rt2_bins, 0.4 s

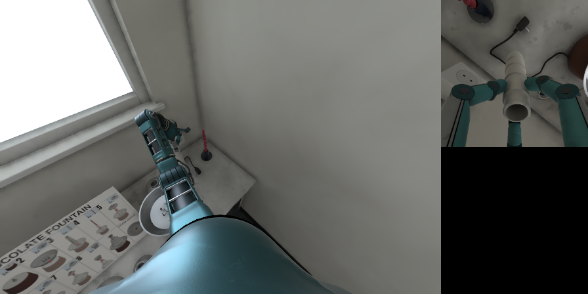R 599 243 234, 0 0 -100, -86 52 0, 29, tips 0 -21 152, 22 12 152, -20 12 152. Base. Head 0 51. Camera 107 0 838, 63 0 -78, 0 -100 0

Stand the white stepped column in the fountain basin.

0 90 135 153 128 129 150 230 128 130 126 126 126 126 130 126 126 128 128 128 128 128
